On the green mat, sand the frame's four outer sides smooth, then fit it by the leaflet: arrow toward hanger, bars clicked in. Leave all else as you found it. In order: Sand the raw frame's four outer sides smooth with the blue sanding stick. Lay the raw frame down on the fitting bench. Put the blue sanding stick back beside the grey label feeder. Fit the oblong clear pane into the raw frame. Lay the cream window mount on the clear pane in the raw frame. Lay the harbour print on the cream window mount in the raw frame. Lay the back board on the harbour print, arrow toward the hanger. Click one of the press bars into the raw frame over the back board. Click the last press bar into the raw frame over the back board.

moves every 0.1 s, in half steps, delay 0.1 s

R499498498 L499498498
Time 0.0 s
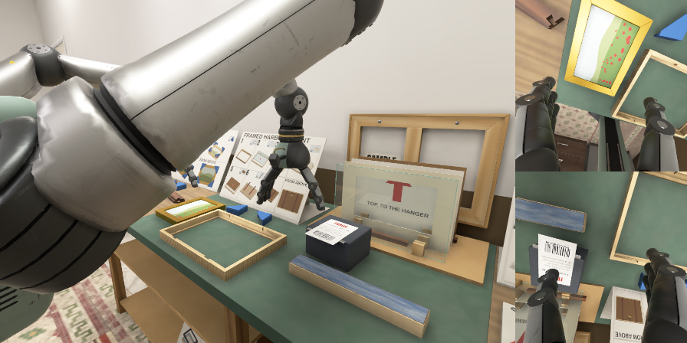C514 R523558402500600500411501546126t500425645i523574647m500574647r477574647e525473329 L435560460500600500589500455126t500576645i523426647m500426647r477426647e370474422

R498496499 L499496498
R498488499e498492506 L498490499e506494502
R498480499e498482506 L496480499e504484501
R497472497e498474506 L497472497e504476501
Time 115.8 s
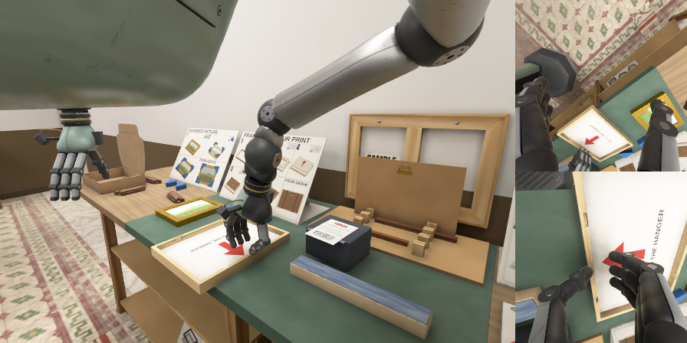C514 R496582393483597519430475567024t500478645i523520647m500520647r477520647e567477347 L397547406499600501498499600126t500584640i523418642m500417642r477418642e345451361

hold
hold
R501498498
hold
R501498498
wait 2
R503478497
R509456496501498498500
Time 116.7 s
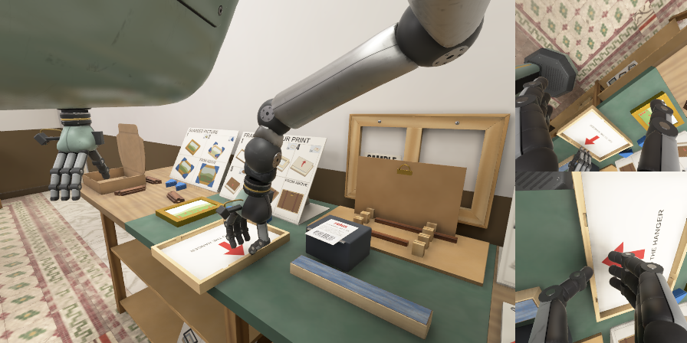C514 R496582393483597519430475567023t500479645i523520647m500519647r477519647e566477347 L397547406499600501498499600126t500584640i523418642m500417642r477418642e345451361

R526442503499492496500
R547436510500482494500e521446498
R577440522499472489500e527440493
R597452531500462485500t500501500i500499500e526442491
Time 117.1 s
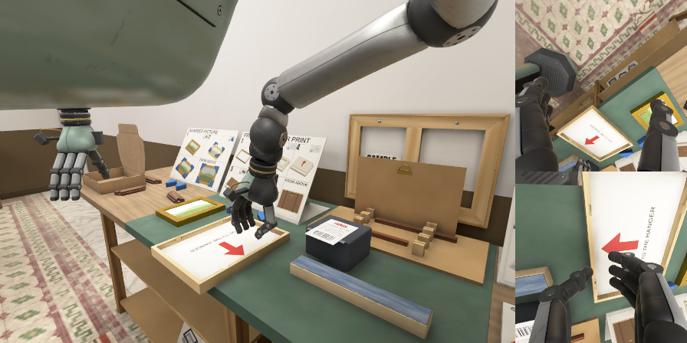C514 R502570394485597518425477562023t500479645i523520647m500519647r477519647e571469347 L397547406499600501498499600126t500584640i523418642m500417642r477418642e345451361

R606460535501460484500
R610460538501458482500
R610460536499458481500
R610460536499458481500
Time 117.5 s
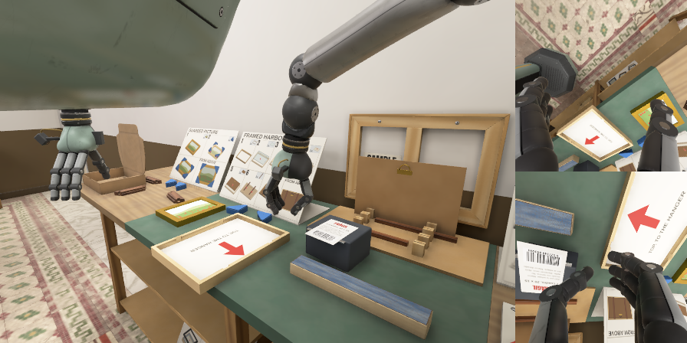C514 R524561402492599514408487537022t500479645i523519647m500519647r477519647e577457344 L397547406499600501498499600126t500584640i523418642m500417642r477418642e345451361

R608460536501458482500e504458495
R610460536501456482500e499458498
R610460536501456482500
R610460536501458482500
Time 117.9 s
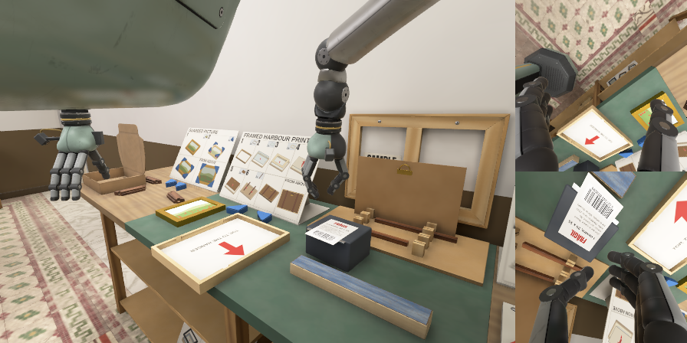C514 R548552410501599512400500506022t500480645i523519647m500519647r477519647e579447342 L397547406499600501498498600126t500584640i523418642m500417642r477418642e345451361

R610460536499458481500
R610460536499456481500r500499500e493490504
R608460538501456482500m500499500e497504503
R609462534501458482500e494506507
